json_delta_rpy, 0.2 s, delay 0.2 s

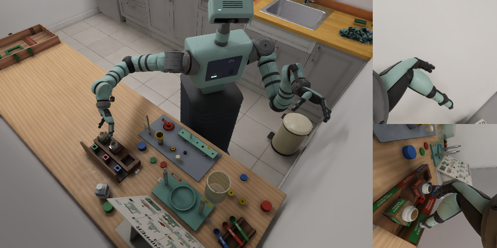R 188 -647 1010, 24 -52 -82, 90 43 0, 71, tips 13 -3 105, 18 81 105, 3 81 106. L 588 60 1339, 68 -72 -13, -74 -67 -11, 81, tips 13 10 103, 18 -89 104, 3 -89 105. Base. Camera 930 -497 1896, -59 21 -78, 31 95 2

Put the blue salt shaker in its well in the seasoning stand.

{"right": {"position": {"x": 43.7, "y": -4.2, "z": 6.0}, "rotation": {"roll": 1.9, "pitch": 0.7, "yaw": -6.6}, "grip": 0.89}, "left": {"position": {"x": 0.6, "y": -0.4, "z": -0.3}}}
